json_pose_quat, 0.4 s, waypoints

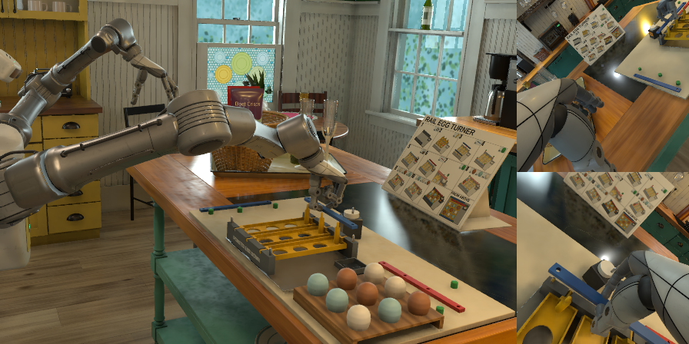R 817 -222 98, -4 0 -100, 100 0 -4, 1, tips 18 40 122, 19 67 122, 7 48 68, -11 46 60. L 543 360 296, 0 0 -100, -94 34 0, 104, tips 9 10 133, 25 -112 135, 6 -113 135, -11 -113 131. Base. Camera 55 -1334 561, 44 86 -27, 89 -44 4
{"right": {"position": [0.817, -0.222, 0.098], "rotation": [0.014, -0.707, -0.707, 0.015], "gripper": 0.001, "thumb": [0.018, 0.040, 0.122], "index": [0.019, 0.067, 0.122], "middle": [0.007, 0.048, 0.068], "ring": [-0.011, 0.046, 0.060]}, "left": {"position": [0.543, 0.360, 0.296], "rotation": [0.001, 0.576, -0.818, 0.001], "gripper": 0.104, "thumb": [0.009, 0.010, 0.133], "index": [0.025, -0.112, 0.135], "middle": [0.006, -0.113, 0.135], "ring": [-0.011, -0.113, 0.131]}, "base": [0.000, 0.000, 0.000]}

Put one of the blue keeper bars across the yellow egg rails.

{"right": {"position": [0.818, -0.223, 0.084], "rotation": [0.020, -0.697, -0.717, 0.019], "gripper": 0.000, "thumb": [0.021, 0.066, 0.109], "index": [0.024, 0.044, 0.109]}, "left": {"rotation": [0.002, 0.576, -0.818, 0.001]}}
